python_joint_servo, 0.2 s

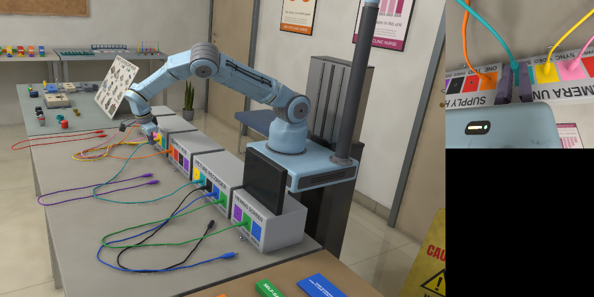R joints 3 61 -44 85 13 73 106, 533 -276 70, -26 0 -97, 0 -100 0, 11. Torso joints 559. Base. Camera 1020 1116 630, -48 -80 -37, -87 49 7
arm.servo_j([0.055, 1.058, -0.762, 1.486, 0.221, 1.283, 1.849])
arm.gripper.move(0.011)
torso.move(0.559)
base.move(0.000, 0.000, 0.000)

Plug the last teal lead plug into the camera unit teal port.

arm.servo_j([0.066, 1.065, -0.758, 1.514, 0.245, 1.240, 1.839])
arm.gripper.move(0.000)
